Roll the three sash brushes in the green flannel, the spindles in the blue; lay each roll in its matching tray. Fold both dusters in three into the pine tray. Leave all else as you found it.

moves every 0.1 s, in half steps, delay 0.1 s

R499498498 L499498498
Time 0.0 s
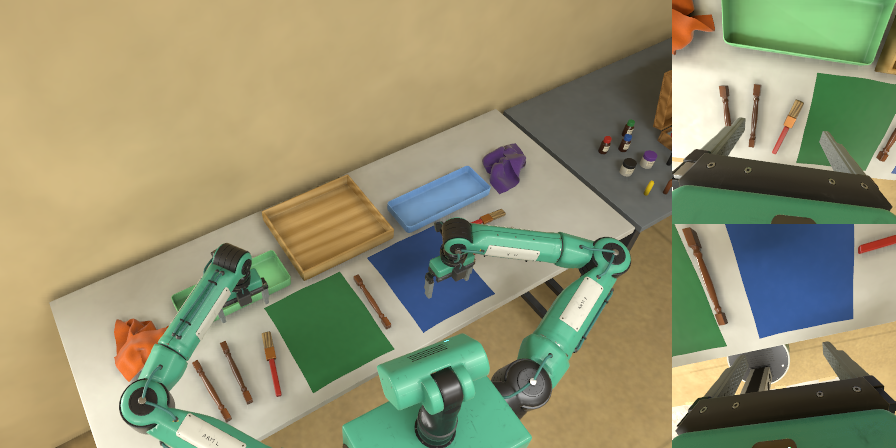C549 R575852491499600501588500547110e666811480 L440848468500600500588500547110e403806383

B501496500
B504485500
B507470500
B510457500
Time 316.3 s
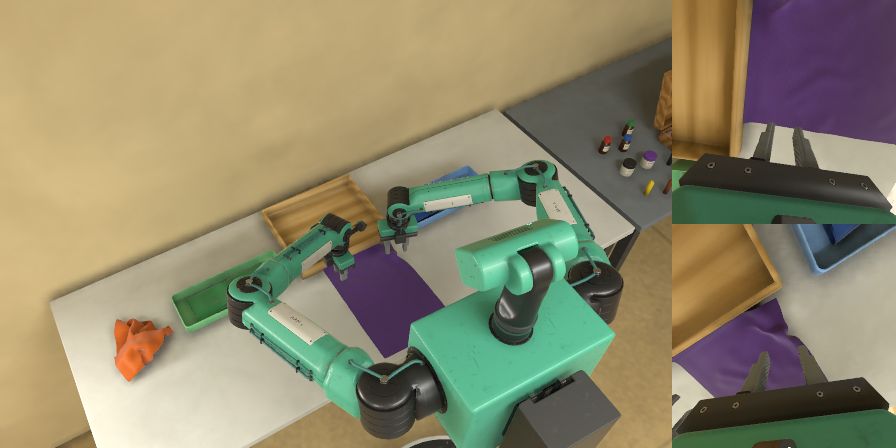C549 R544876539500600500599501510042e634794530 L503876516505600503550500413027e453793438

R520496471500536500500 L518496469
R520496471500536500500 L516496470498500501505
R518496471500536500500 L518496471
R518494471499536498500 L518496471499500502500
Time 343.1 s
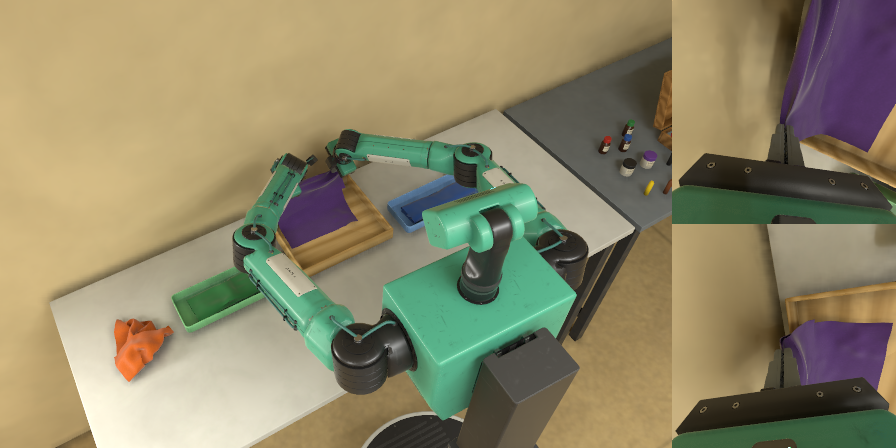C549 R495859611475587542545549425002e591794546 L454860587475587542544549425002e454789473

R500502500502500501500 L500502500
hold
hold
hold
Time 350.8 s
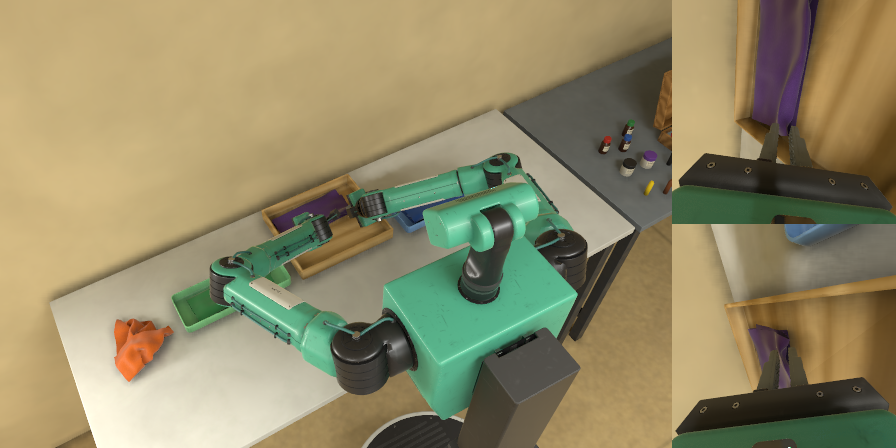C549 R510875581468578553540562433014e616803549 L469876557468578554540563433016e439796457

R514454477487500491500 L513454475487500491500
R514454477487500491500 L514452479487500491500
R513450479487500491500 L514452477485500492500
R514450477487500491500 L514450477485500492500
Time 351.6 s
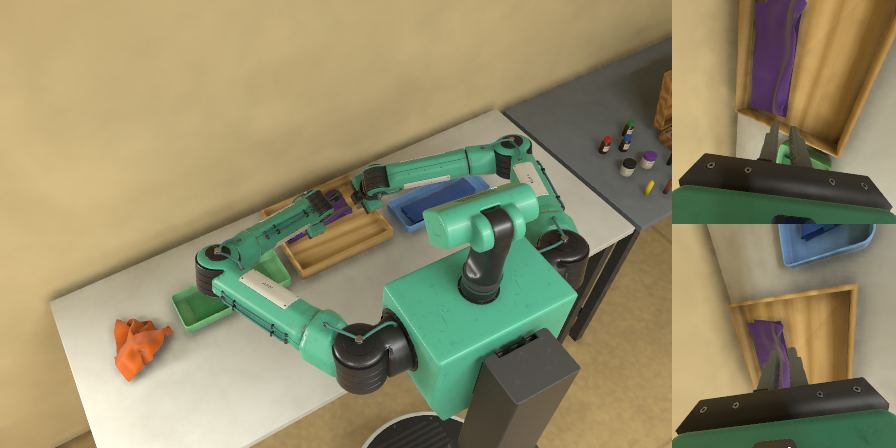C549 R515857572477590537547543423014e619790552 L474857548478590538546544423016e434783454

R504484493 L504484493495500497500
hold
hold
hold
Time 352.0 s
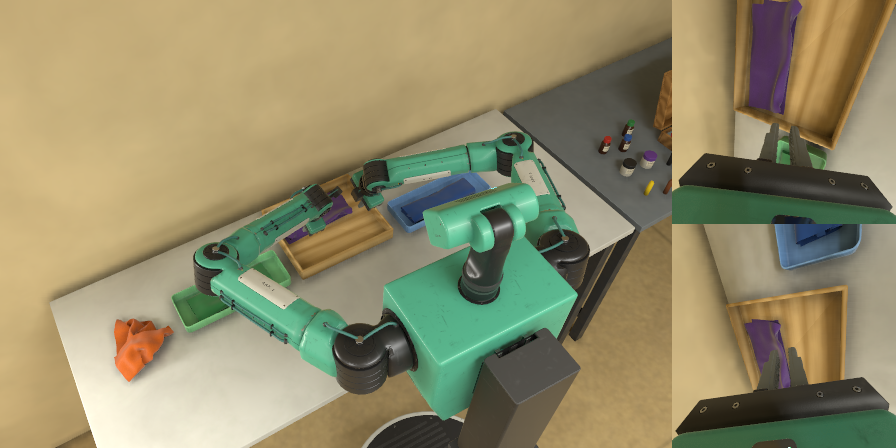C549 R515856572478591536547542422014e619789552 L475856548478591536546542422016e434782454

hold
hold
R502498499
R500498500
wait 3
L489488485498500499503e493490492
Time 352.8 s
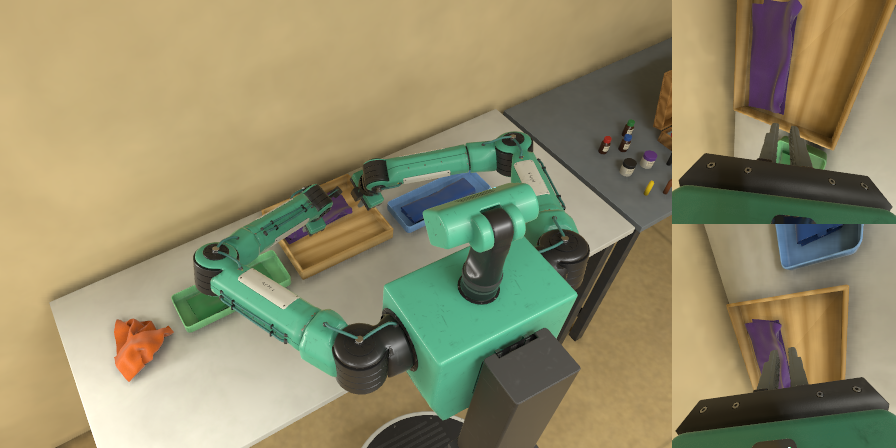C549 R515856572478591536547542422014e619789552 L475856548478591536546542422016e434782454

L476476468495500497506e479478473
L455462449490502495500
L444454433485504492504
L439450429484502490500
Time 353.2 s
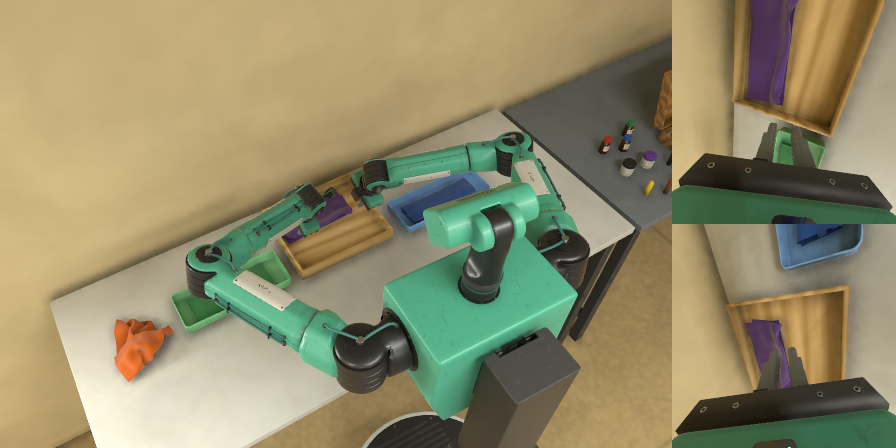C549 R515856572478591536547542422014e619789552 L466850538482594530546535419026e428776444

L438452427485502492504
L436458428485504492500
L432462429485504492500e473478431
L428472428488502493500
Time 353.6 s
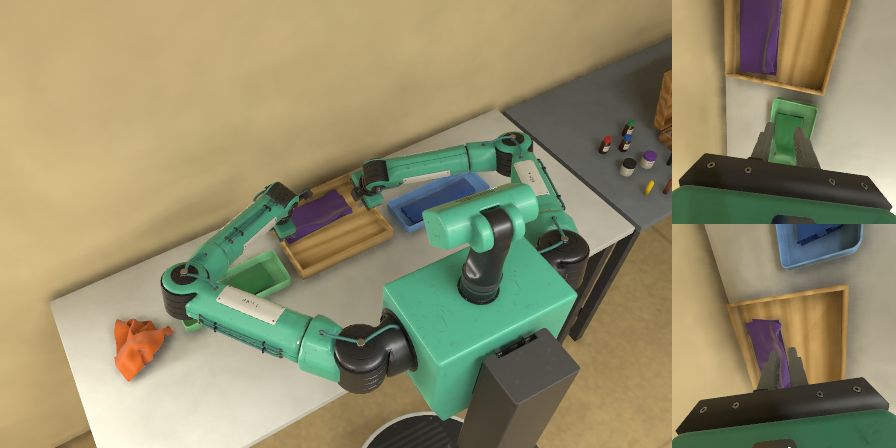C549 R515855572478591536547542422014e619789552 L452841523489597520546523414030e420772428

L425478431
L423488432496500499500
L421494432496500499503
L421498434496500499500e489498428
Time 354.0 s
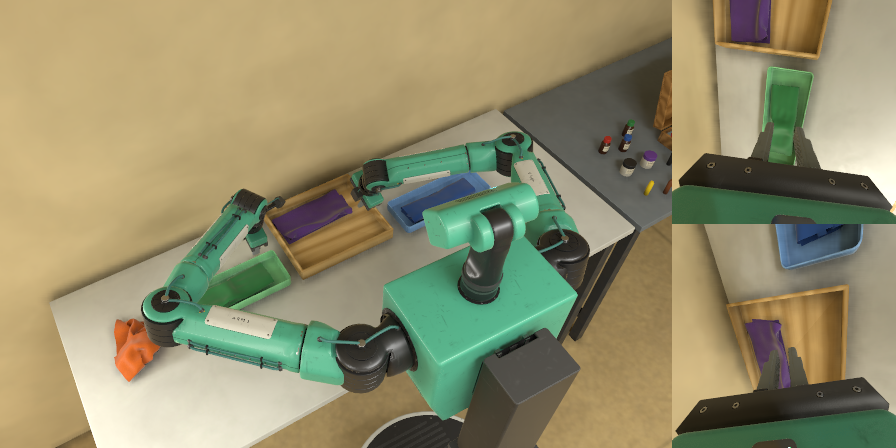C549 R515855572478591536547542422014e619789552 L435838508491598517546519413030e416771410

L419500435498500499504
L419498435498498499500
L419498433496498499500
L419496433496500499500
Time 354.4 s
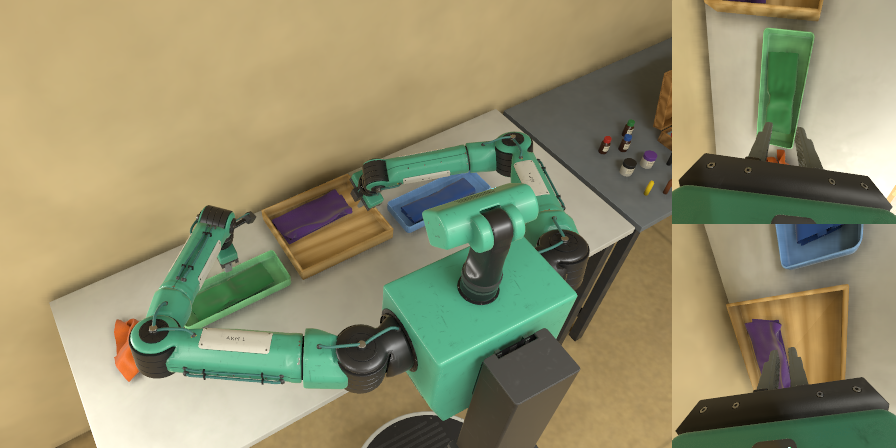C549 R515855572478591536547542422014e619789552 L418838495492599514547516413034e415772394

L421498434498500499503e502502445
L421498434498500499500e503500449
L419496435496500499500e504498459
L419496435496500499500
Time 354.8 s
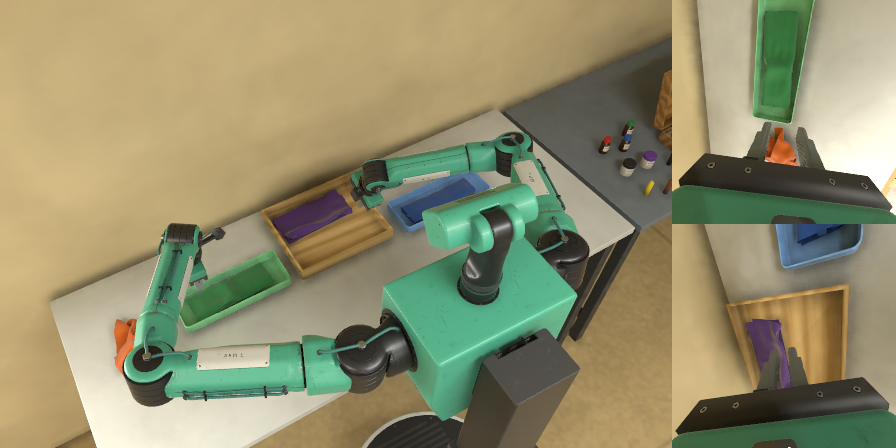C549 R515855572478591536547542422014e619789552 L402838482494599513547514413037e415772382

L419498435
L421498434498500499500
L421496434496500499503
L421496434496500499500
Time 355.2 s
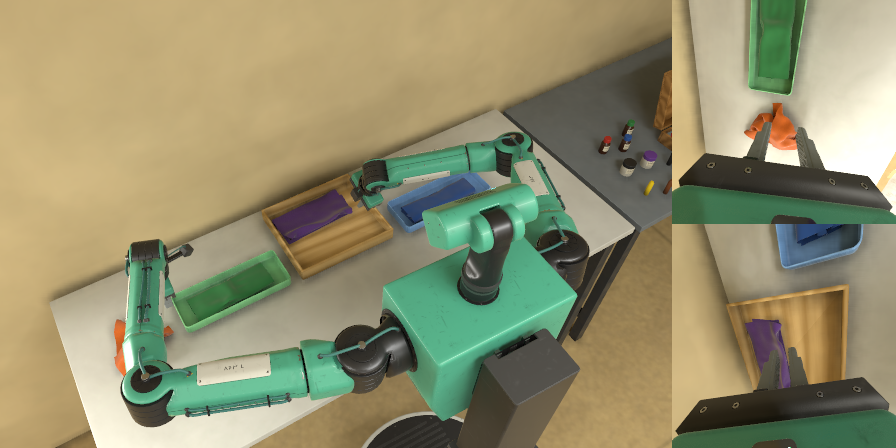C549 R515855572478591536547542422014e619789552 L385838469495599510547512413039e417774373

L424498435
L438498448498500501500
L455496462498500501500
L479496479
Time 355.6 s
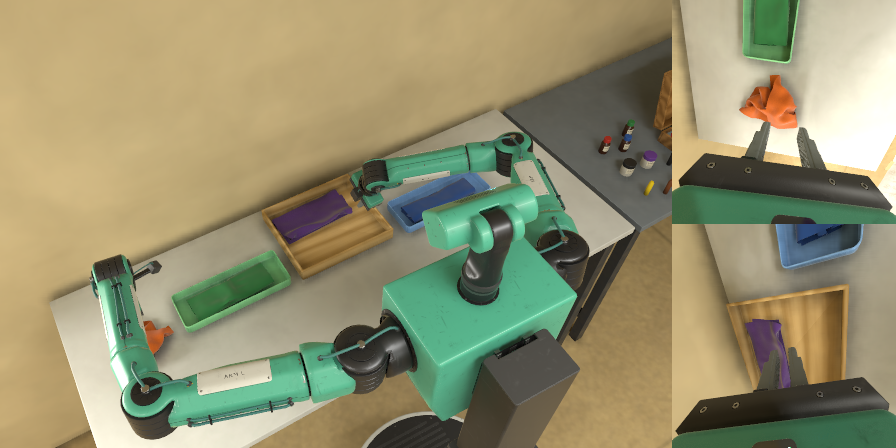C549 R515855572478591536547542422014e619789552 L369838456496600508547509412040e417774370

L496498493
hold
hold
hold
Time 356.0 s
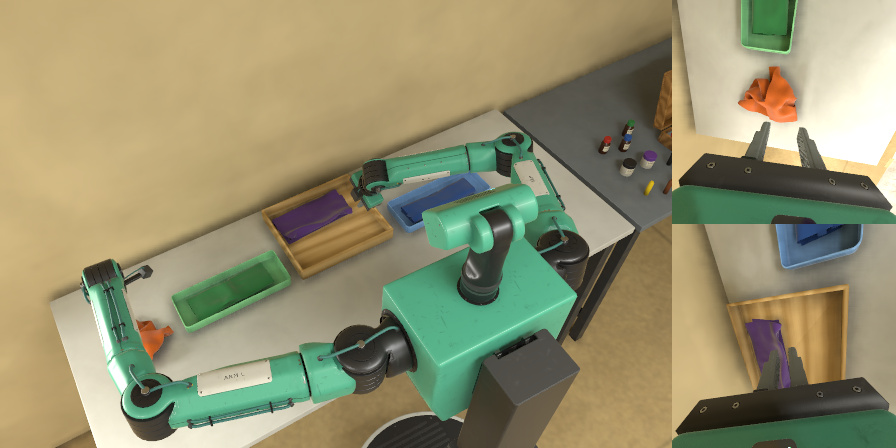C549 R515856572478591536547542422014e619789552 L368838455495600508547509412040e418774370

hold
hold
L504496501
hold
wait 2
